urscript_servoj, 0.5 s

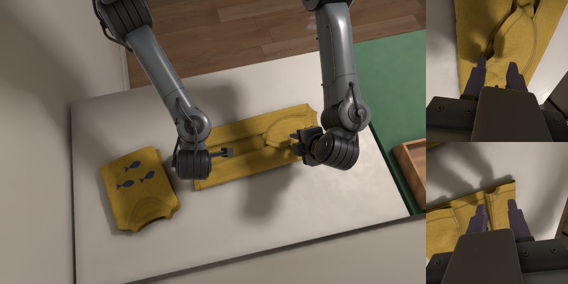R joints -1 -1 -20 76 32 -105 71, 290 -162 46, -48 -2 -88, -87 -10 48, 34. L joints 5 -7 -1 69 -25 -101 -58, 340 146 46, -43 -1 -90, -90 -4 43, 34. Torso joints 786. Base. Camera 536 -127 764, -33 4 -94, 21 98 -3
servoj([-0.0114, -0.0088, -0.3464, 1.3195, 0.5510, -1.8262, 1.2458]) # right
rq_move(163) # right
servoj([0.0852, -0.1191, -0.0152, 1.2075, -0.4437, -1.7593, -1.0197]) # left
rq_move(164) # left
set_torso([0.786])
set_base([0.000, 0.000, 0.0000])

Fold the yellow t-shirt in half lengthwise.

servoj([-0.1579, 0.0292, -0.3584, 1.5574, 0.5164, -1.6955, 1.1310]) # right
servoj([-0.0900, 0.0106, -0.2026, 1.4619, -0.4331, -1.5085, -0.8936]) # left
set_base([0.000, 0.000, -0.0002])
